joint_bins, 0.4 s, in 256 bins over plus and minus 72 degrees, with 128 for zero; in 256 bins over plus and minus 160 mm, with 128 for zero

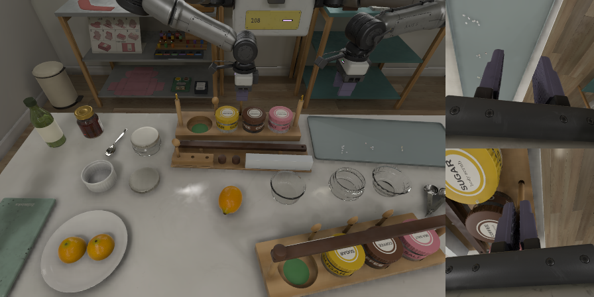R joints 109 33 -121 126 -89 65 -1, 397 -124 110, 1 0 -100, -100 1 -1, 6. L joints 100 46 -99 120 95 -85 -18, 443 183 177, 0 0 -100, -100 1 0, 38. Torso joints 387. Base. Camera 1133 -179 646, -68 -1 -74, -1 100 -1

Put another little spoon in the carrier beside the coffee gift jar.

125 127 125 127 124 125 130 0 128 128 128 128 128 128 128 104 128 128 128 128
